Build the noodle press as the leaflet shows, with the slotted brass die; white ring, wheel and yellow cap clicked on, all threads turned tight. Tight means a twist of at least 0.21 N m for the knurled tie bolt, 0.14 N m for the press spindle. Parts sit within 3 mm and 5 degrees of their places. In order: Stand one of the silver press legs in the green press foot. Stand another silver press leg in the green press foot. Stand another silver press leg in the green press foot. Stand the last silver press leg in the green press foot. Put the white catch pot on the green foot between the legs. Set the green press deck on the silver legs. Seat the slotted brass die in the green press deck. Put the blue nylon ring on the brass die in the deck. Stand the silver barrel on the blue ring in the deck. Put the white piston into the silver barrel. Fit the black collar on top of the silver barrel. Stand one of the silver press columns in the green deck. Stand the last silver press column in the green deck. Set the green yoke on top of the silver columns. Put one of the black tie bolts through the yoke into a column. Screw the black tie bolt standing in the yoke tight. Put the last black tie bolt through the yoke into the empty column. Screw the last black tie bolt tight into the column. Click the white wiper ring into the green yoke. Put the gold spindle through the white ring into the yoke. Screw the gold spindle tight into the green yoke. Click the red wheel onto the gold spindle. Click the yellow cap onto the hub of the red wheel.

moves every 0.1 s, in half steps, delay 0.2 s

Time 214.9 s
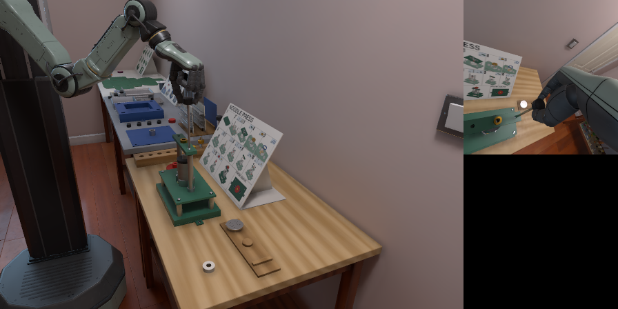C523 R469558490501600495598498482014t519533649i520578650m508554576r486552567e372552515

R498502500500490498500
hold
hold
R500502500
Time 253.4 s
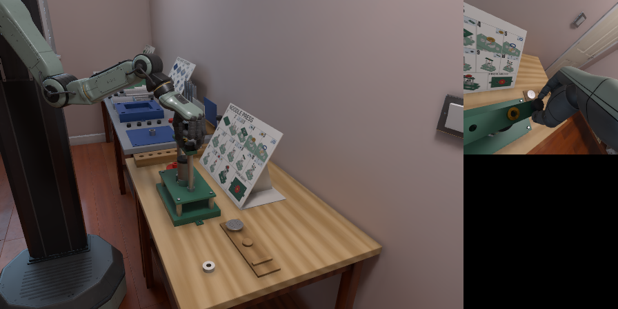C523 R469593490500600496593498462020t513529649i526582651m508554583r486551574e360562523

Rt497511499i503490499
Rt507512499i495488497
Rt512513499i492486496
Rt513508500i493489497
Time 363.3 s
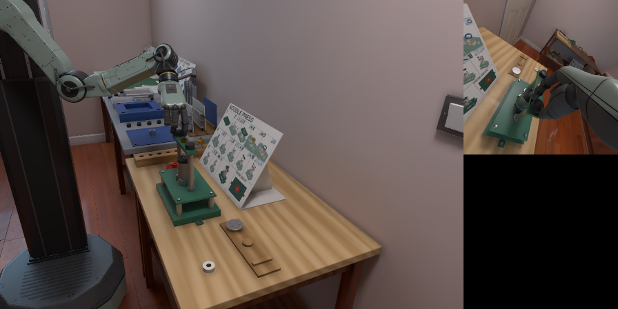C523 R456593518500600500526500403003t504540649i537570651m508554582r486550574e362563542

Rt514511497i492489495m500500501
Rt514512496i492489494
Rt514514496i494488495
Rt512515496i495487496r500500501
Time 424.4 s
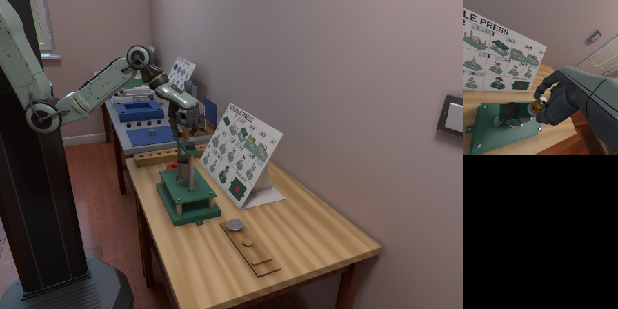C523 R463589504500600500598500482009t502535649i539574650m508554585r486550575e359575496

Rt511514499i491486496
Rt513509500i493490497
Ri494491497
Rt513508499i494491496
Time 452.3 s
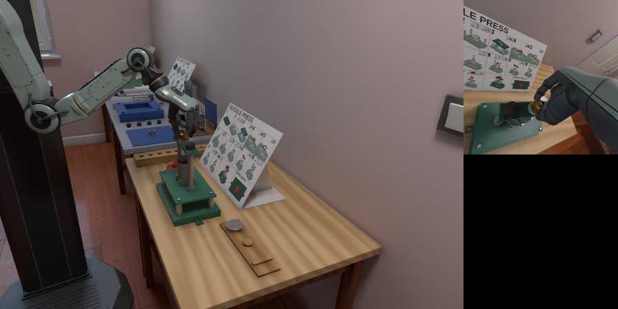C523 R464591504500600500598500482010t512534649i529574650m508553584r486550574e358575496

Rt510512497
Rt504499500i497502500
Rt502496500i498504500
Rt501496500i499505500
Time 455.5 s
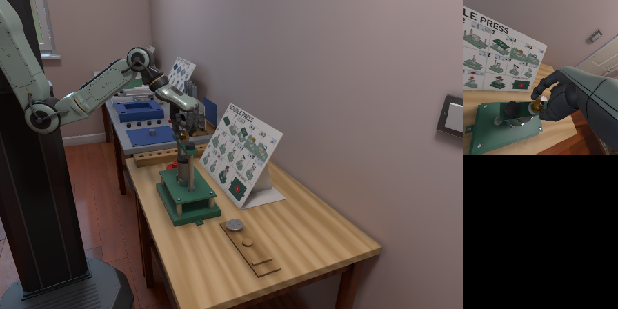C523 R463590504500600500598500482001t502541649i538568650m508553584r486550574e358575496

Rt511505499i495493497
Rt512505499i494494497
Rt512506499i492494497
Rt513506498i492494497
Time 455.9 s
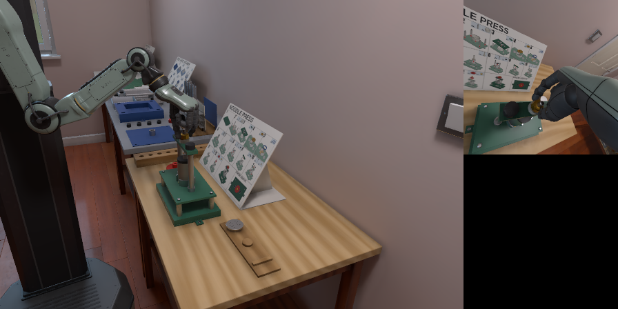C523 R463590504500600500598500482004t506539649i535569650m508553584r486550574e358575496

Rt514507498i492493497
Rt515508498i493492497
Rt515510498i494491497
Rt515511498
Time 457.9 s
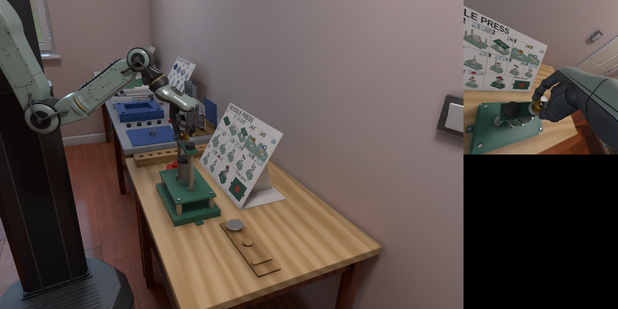C523 R463591505500600500598500483002t503539648i534568650m508553584r486550574e358575496

Rt518507498i492494497
Rt517509498i494492497
Ri496491497
Rt509508498i499492498
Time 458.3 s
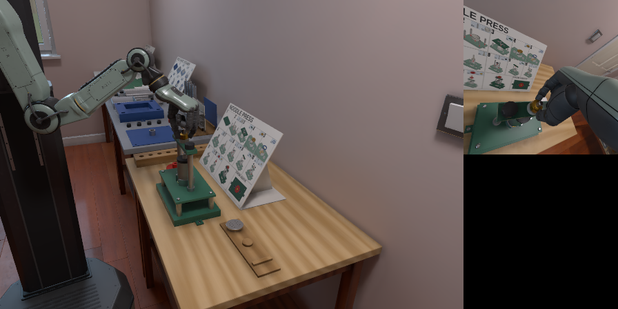C523 R464591503500600500598500482008t513536648i524573650m508553584r486550574e358575495

Rt506501499i499499499
Rt506494500i499506500
Rt506492501i499508501
Ri499506501
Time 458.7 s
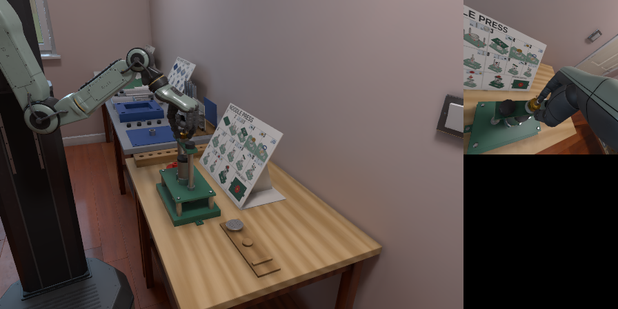C523 R463591503500600500598500482012t517533648i521574649m508553585r486550574e358575496

Rt500498500i500503500
Ri501501500
hold
Ri499500500m500500501r500500501
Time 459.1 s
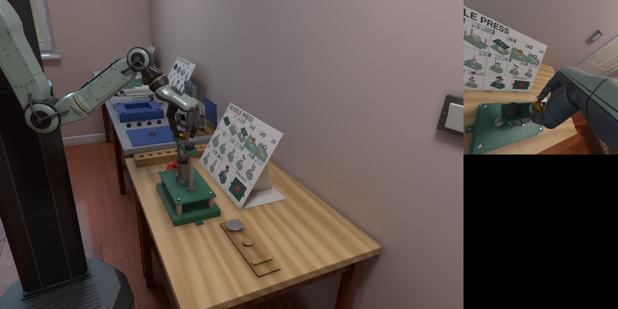C523 R463590504500600500598500482019t520528648i521580650m508553585r486550574e358575496

Rt500501501i499501500m500499504r500499504
Ri499502500m500499505r500499505
Rt499501500r500499504
R498500498
R497502496
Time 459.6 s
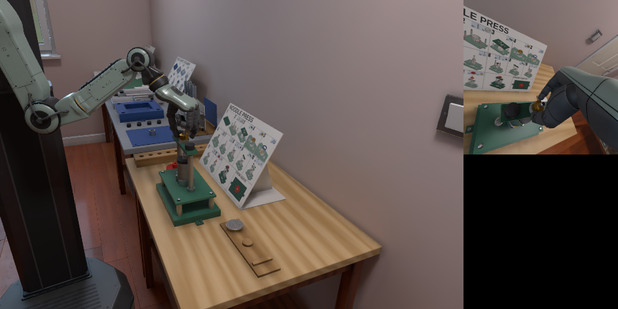C523 R463590504500600500598500482019t520529649i520582650m508552589r487549579e358575496

hold
hold
hold
Rt500503500i500496500
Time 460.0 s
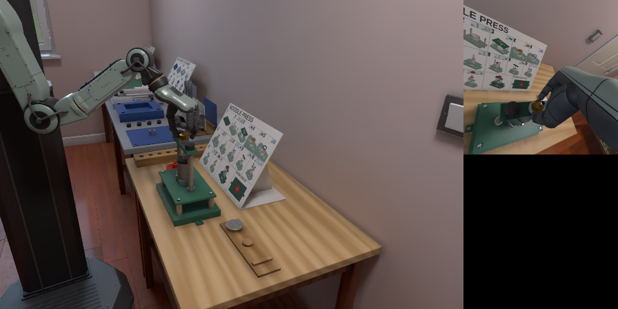C523 R463591504500600500598500482019t519529649i520583650m508552589r487548580e358575496

Rt500505500i500494500
Ri500494500
Rt500501500i500498500
Rt501509498i501491497m500500498r500500498
Rt502517495i503483494m500499496r500500496
Rt502523493i503479492
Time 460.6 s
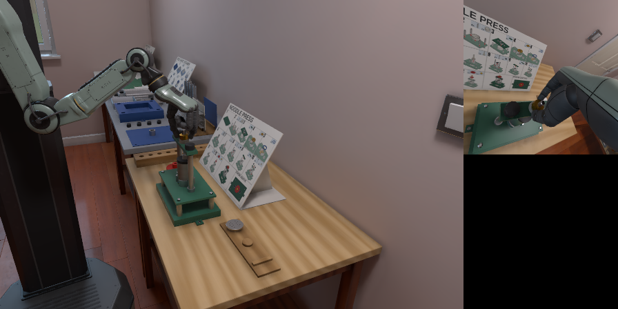C523 R463591504500600500598500482013t519532649i520577650m508552589r487548579e358575496

Ri503480493m500500496r500500496
Ri504479493m500500496r500500497
Rm500500496r500500497
Rm500500496r500501497
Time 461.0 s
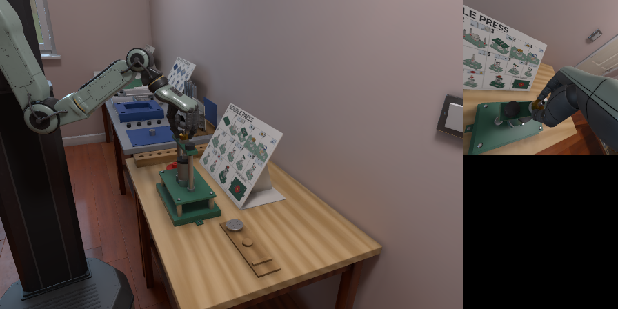C523 R463591504500600500598500482011t520534648i521576649m508552584r487549574e358575496

hold
Rm500500496r500501497
R500496500
R500494500m500501497r500501497
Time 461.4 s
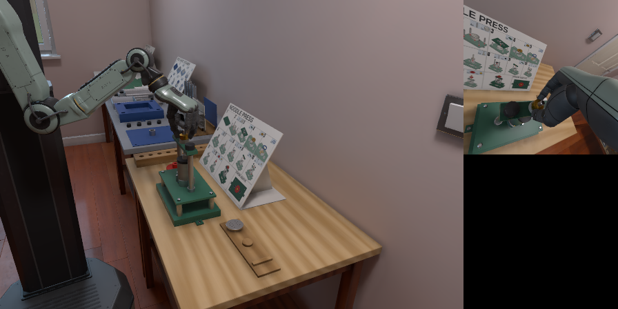C523 R463591504500600500598500482011t520534648i522576650m509552579r487550571e358575496

R500490502
R500484502
R500482502
R498484502
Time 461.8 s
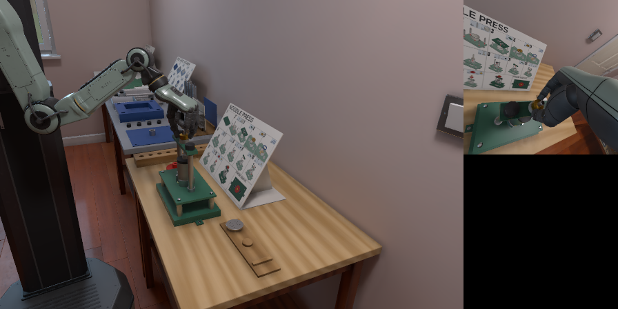C523 R463590504500600500598500482012t520534648i522576650m508553576r486551568e358575496

R498488502
R498490502
R498500500
R498512500m500501500r500501500
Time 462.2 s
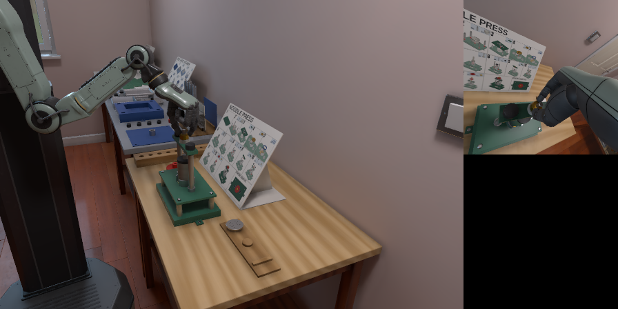C523 R463588504501600500598499482001t520541647i523569648m508553576r486551568e359575496

R498516500t502515495i502485494
R498520500
R498522500
hold
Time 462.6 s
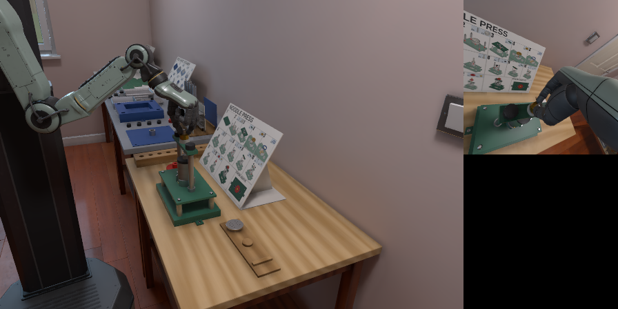C523 R463588504502600500598499482001t520541647i523569648m508554576r486551568e359575496

hold
R498504500499498504500t501513496i501487495
R496484503t501503499i500497499m500500502r500498504
R494464515500494502500t500490501i498510501m499499509r500499508
R488452534500490500500t499485502i497517502m499499511r500498510
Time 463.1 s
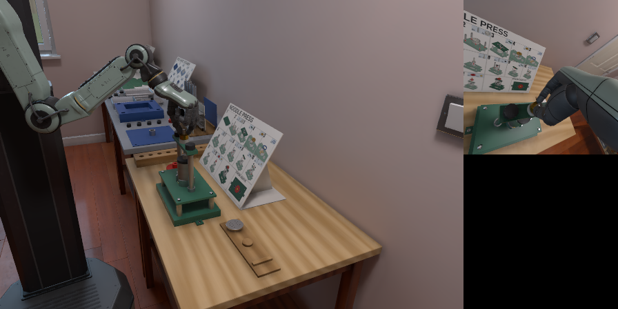C523 R463588504500600499598500483001t520542646i522570648m509554576r486551568e360575496

R479476557500488500500t499485502i498516502r500498508
R474508578500486502500m500499504r500499504
R473532586500484502500m500500502
R473542588500484502500m500500502
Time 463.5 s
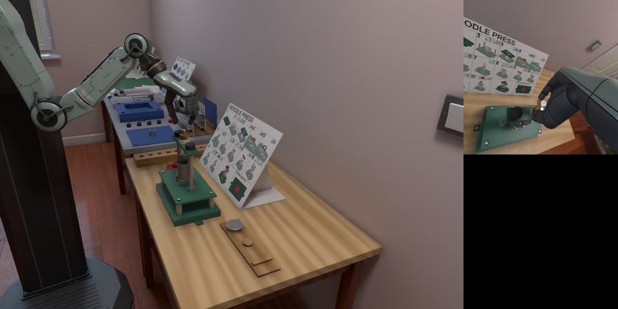C523 R460581514501600499600499490022t519528648i520585650m508553587r487548579e361575499

R473544588502484500500
R472546589502484500500
R470548589502484500500t500501500
R472548589502482500500
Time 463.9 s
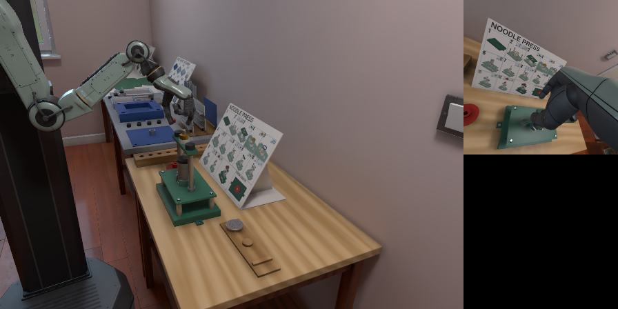C523 R454590534500600499600500502024t519526648i520586650m508552589r487549579e355576502

R473548588502482500500
R475552584502484500500
R476564574502484500500
R478578563502482500500
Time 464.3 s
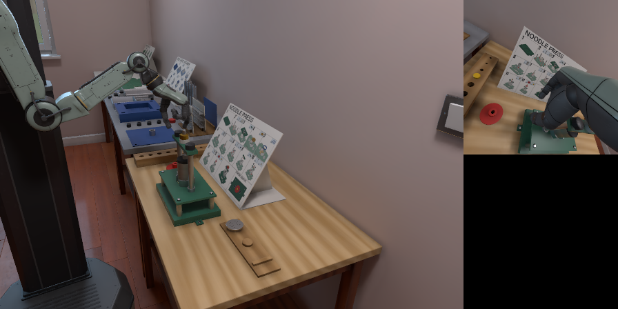C523 R449601554500600499599500515023t519527648i520586650m508552589r487549579e351576504

R484588549502482500500
R490596534502484500500
R493600521502484500500
R496600513502484500500
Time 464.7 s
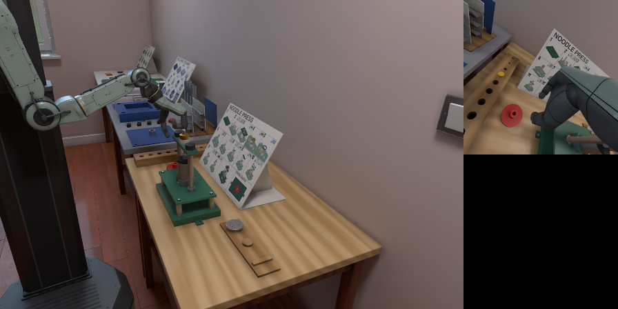C523 R445619567500600499596501528023t519527648i520586650m508552589r487549579e349577504

R499586504502488500500
R500566500502492500500
R500540498
R500518498
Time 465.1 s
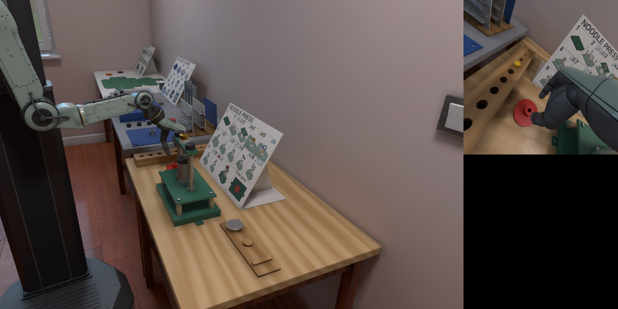C523 R444638569499600499593501538023t519527648i520586650m508552589r487549579e349577504

R500506498
hold
hold
hold
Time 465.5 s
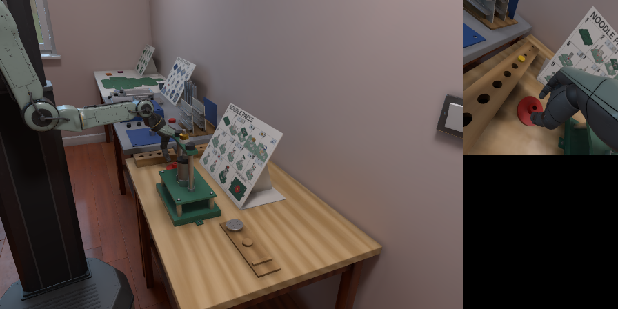C523 R444642569500600499592501539023t519527648i520586650m508552589r487549579e348577503

R500512498502500500500
R499526496
R499532496
R502526500
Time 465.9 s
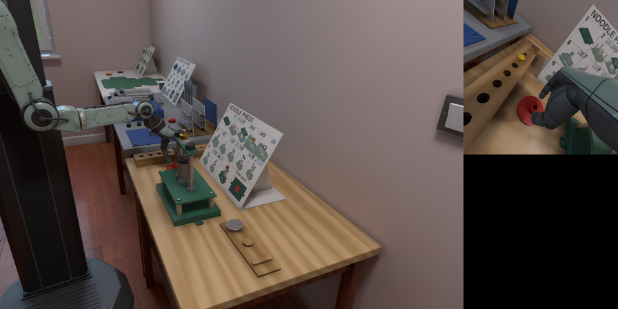C523 R444645569500600500592500539023t519527648i520586650m508552589r487549579e348577503

R500514500
R500504500500500498500
R500500500
hold
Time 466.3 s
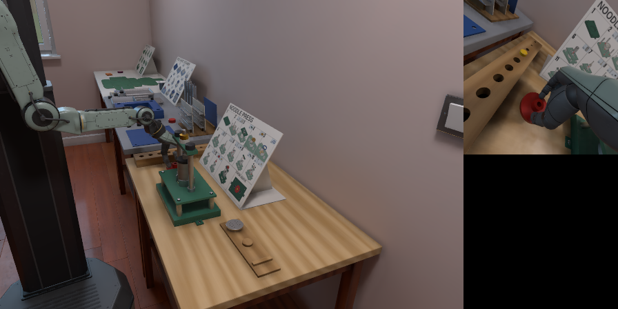C523 R444649569500600500592500539023t519527648i520586650m508552589r487549579e349577503

Rt500501500i500499500
Rt500504500i500496500
hold
Rt500503500i500495500
Rt500503500i500495500
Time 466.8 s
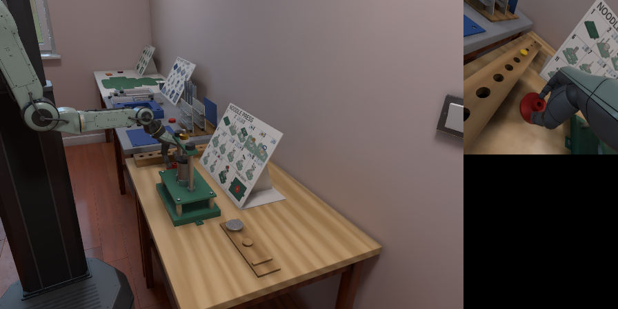C523 R444649569500600500592500539020t519529648i520584650m508552589r487549579e349577503

Rt500503500i500495500
Rt500503500i501495500
Rt500499500i501495500
Rt500498500i501495500
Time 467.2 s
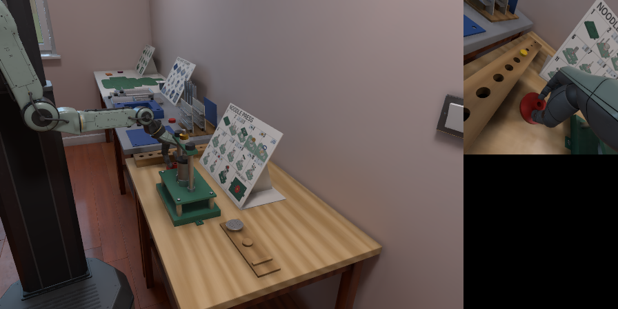C523 R444649569500600500592500539014t520532648i520579650m508552589r487549579e349577503

Rt500502500i500497499
Rt501509499i501494498m500500498r500500498
Rt501514497i501490497m500500496r500500496
R500496500t501514496i502488496
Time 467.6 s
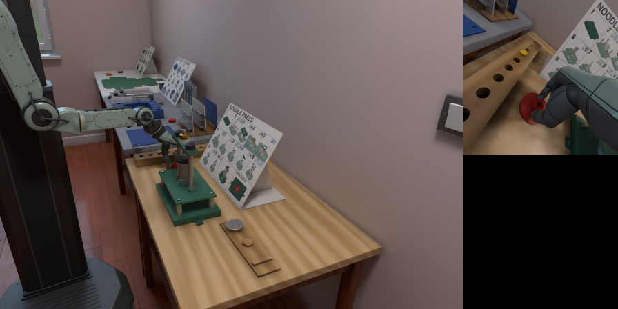C523 R444649569500600500592500539013t520532649i521575650m508553589r487549579e349577503

R500480500t501514496i502486496m500500496r500500497
R500456500t501513497m500500496r500500497
R500430498m500500496r500500497
R501410496m500500496r500501497
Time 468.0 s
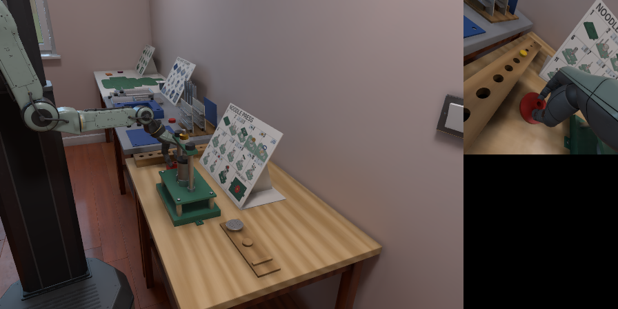C523 R444646569500600500592500539010t519534648i521575650m508553584r487549575e348577503

R503398494t502514497m500500496r500501497
R505394489
R508394483m500500497r500501497
R509396477
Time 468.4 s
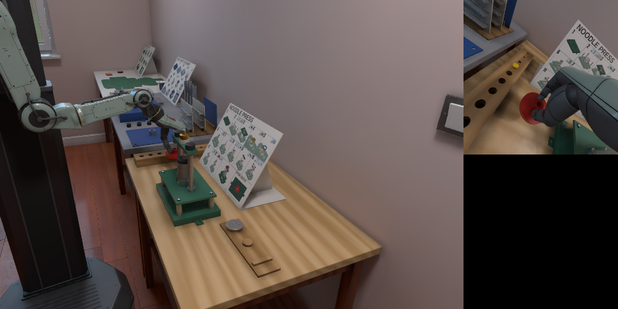C523 R444626568501600500592499539011t519534648i521574650m508553579r487550571e347577502

R512398466m500501498r500501498
R514404456
R520416441
R524426426
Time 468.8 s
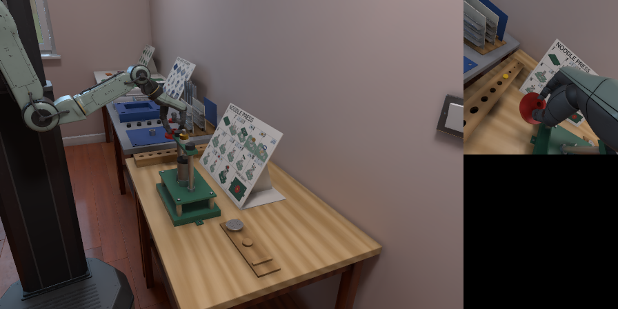C523 R446603561501600500592499539011t519534649i521575650m508554577r487551568e351576503

R527436418
R528442411
R530444409
R528444411
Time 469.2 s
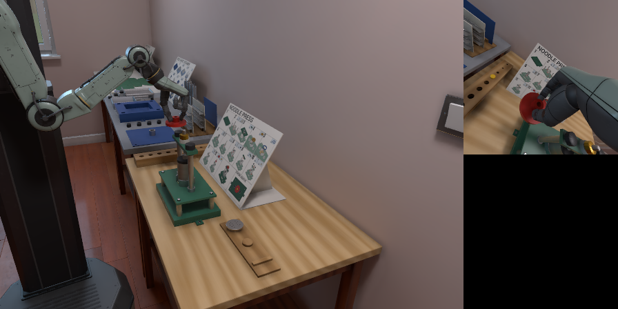C523 R451588545501600501592499539011t519534649i521575650m508554576r487551568e357575501

R528444411
R530446411
R530450409
R528458411
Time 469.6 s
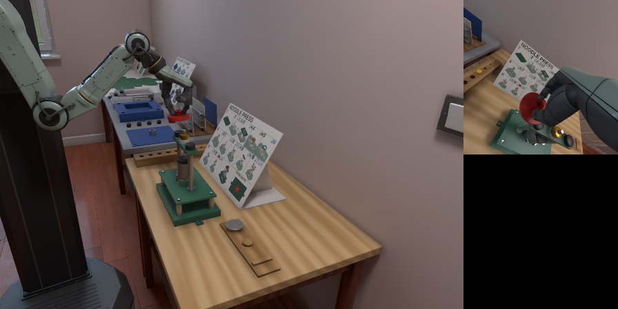C523 R457576525501600501592499539011t519534649i521575650m508554576r487551568e366573497

R524482424
R518510441t503514496i501488496m500500499r500501499
R509534464
R504548483
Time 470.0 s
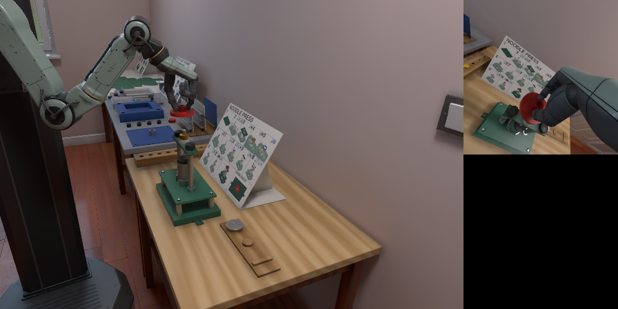C523 R463570507500600500592499539011t519534649i521575650m508554576r487551568e373571491

R499536496
R498516500
R500504500
hold
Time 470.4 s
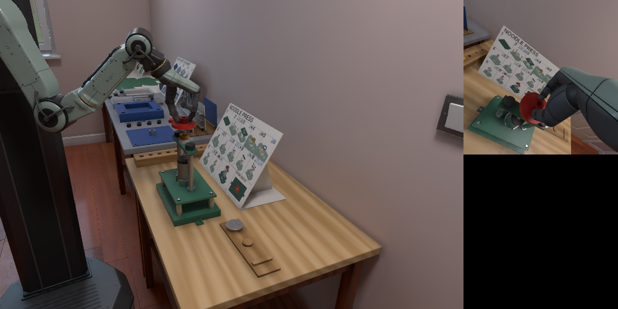C523 R463578504500600500592500539011t520535648i521575650m508554575r486552567e369572491

hold
R500500500
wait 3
R500504498
R499508496502500500500
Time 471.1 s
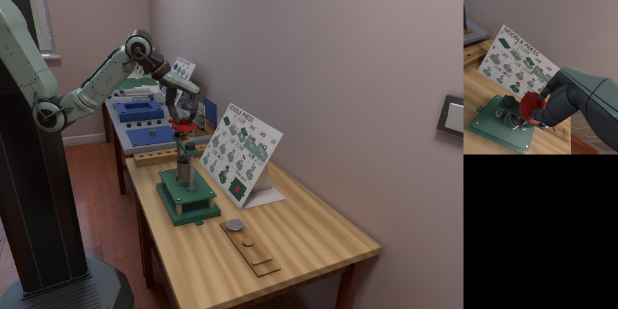C523 R463578504500600500592500539011t520535648i521575650m508554575r486552567e368572491

R497510496
R498510498
R500510500
R500510500
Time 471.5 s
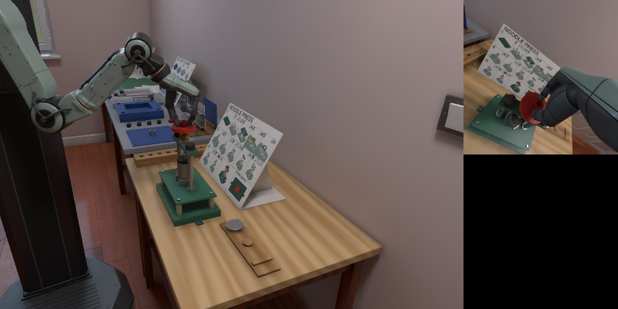C523 R463580503500600501592499539011t520535648i521575650m508554575r486552567e367573491

R500510500
R500510500
R500510500
R500510500
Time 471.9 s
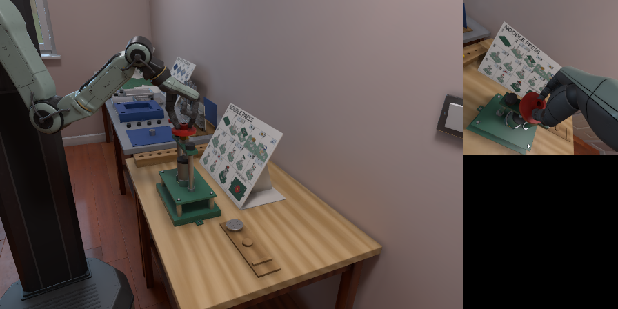C523 R463583503500600501592499539011t520535648i521575650m508554575r486552567e366573491

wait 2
R500506500t502517495i503483495m500500501r500500501
R500510500t503528490i505472489m500500502
R500516500t504536486i506466485m500500501
R500522500500500502500
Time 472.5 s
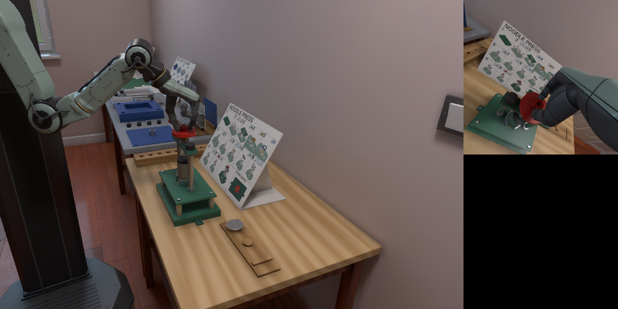C523 R463584503501600501592499539011t520535648i521575650m508554576r486552567e365573491

R500528500i506465485
R498534500i505465484m500500499
R498534502
R500536502
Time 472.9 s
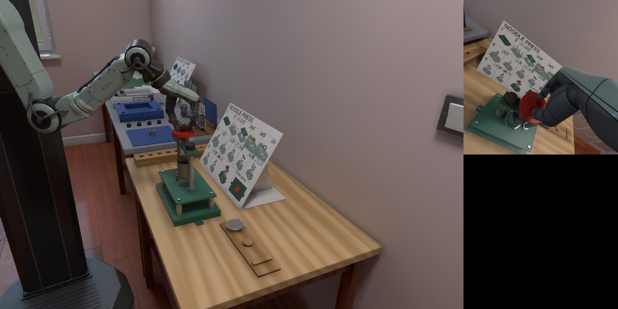C523 R464584503501600501592498538010t520535648i522574650m508554577r486552568e365573491

hold
hold
R498524502
R498514502
R500504502
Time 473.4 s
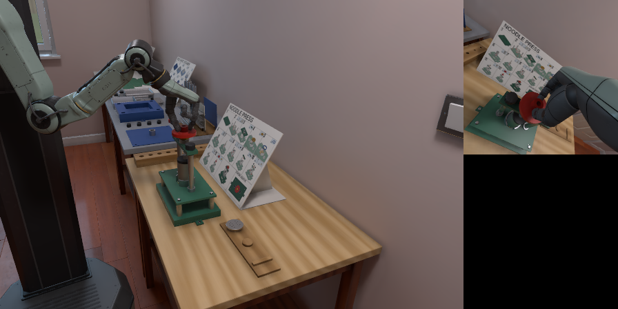C523 R463584503501600501592498538009t520536648i522574650m508554576r486552568e365574491

R498498502
R498496502
hold
hold
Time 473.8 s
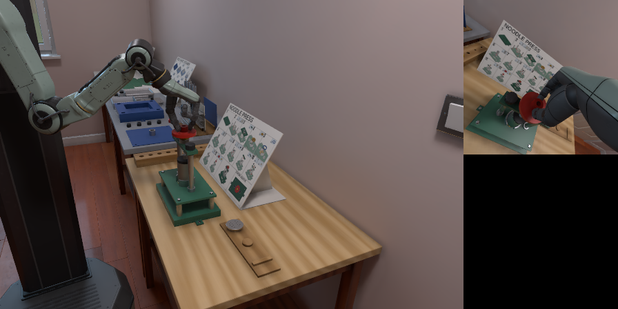C523 R463584503500600501592499538009t520535648i522574650m508554576r486552568e365574491

Rt502519495i502481494
R498496502500498500500t500501500i500499500
Rt500499500i500501500
R500492500500500500500
R500482500t500500499i500500499
R500474500
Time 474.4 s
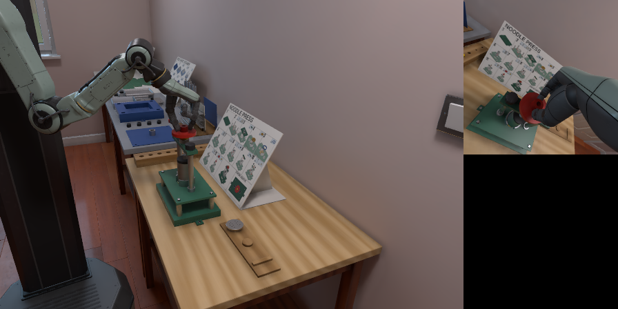C523 R463584503500600501592499539013t519533649i522577650m508554576r486552568e365573491

R500470500t501496500i500504500m500500501
R500472500t500494500i499507500m500499506r500498505
R500484500m500498509r500497508
Rt499498500i498504500m500498509r500497508
